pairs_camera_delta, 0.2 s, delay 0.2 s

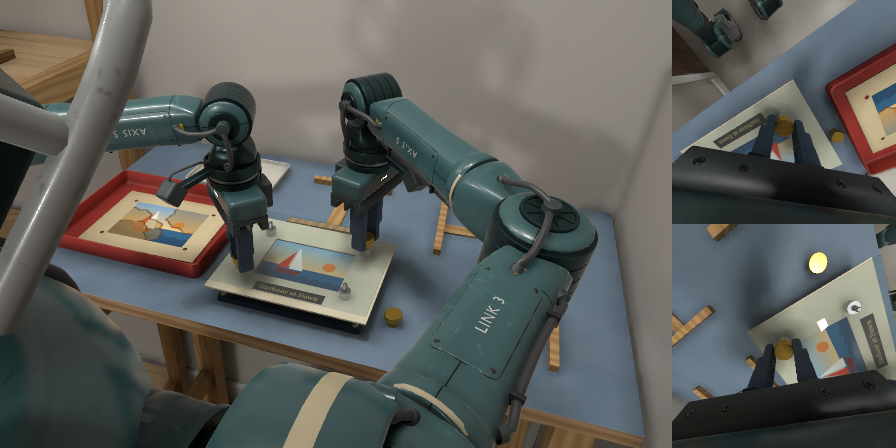R 43 18 816, -1 82 57, -58 46 -67, 24. L -130 44 774, -2 82 57, -45 -51 73, 24. Base. Camera 546, 2 -82 -57

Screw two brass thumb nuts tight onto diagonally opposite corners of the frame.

R: position x=+0 y=+0 z=+0 rotation rx=-0.2 ry=+5.9 rz=+4.1 grip=-6 | L: position x=+0 y=+0 z=+0 rotation rx=-0.1 ry=+6.4 rz=+4.4 grip=-5 | base forward=+0 left=+0 turn_left=+0.0
